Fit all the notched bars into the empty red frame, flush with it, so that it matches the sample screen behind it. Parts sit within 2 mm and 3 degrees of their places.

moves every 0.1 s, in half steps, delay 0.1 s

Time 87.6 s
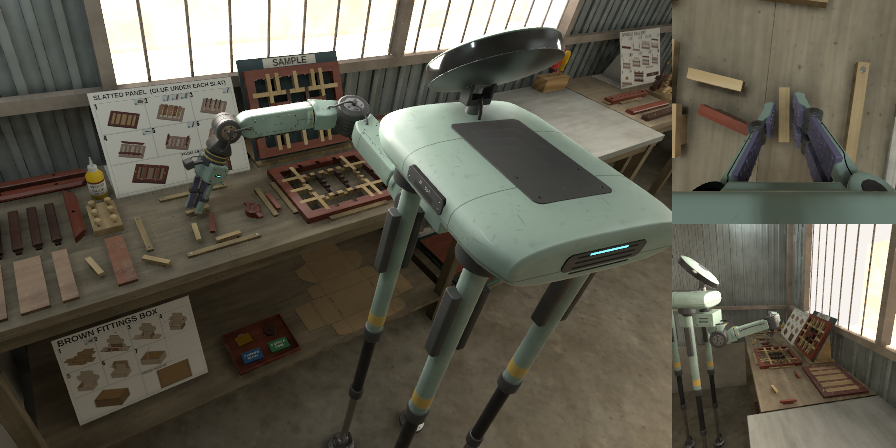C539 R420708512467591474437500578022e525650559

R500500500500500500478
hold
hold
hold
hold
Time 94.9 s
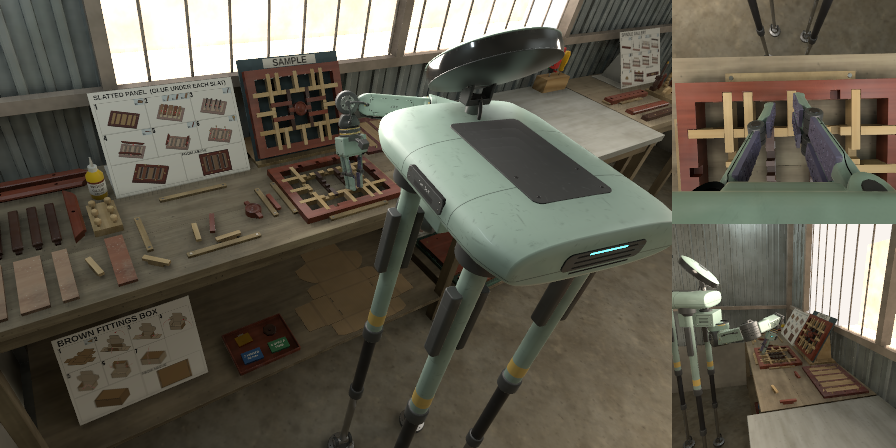C539 R538697549520591463412500453022e616644561

R583484551500536500500
R584492549500536500500e577504442
R584496549500536500500e569502440
R584498549499536497500e558504444
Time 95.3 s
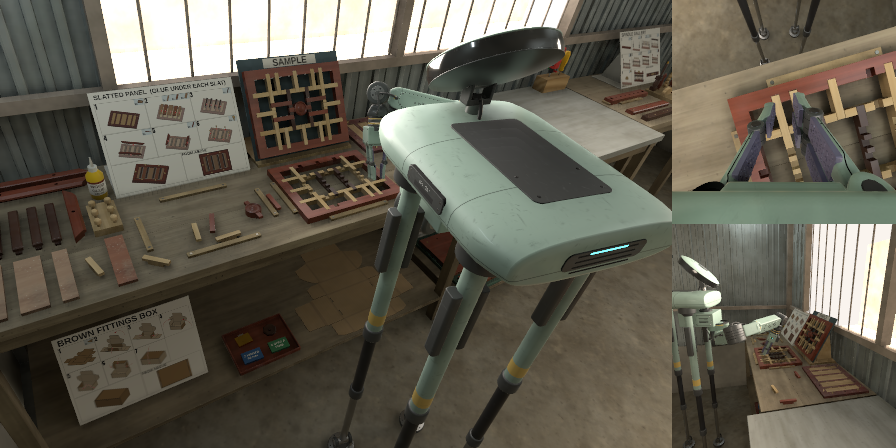C539 R554695559510591459403499476022e630645551

R585500551499536497500e551506448
R583500551501534498500
R583500551501536498500e537502453
R585502551501536498500e528476449
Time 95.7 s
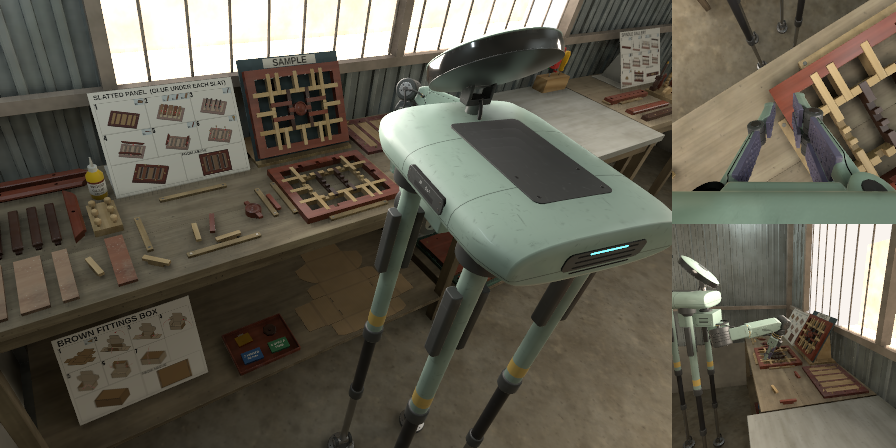C539 R575695571497591458400500507022e643647537

R583502551500536500500e520470454
R585500551500536500500
R583500551501536498500
R581500550501536498500
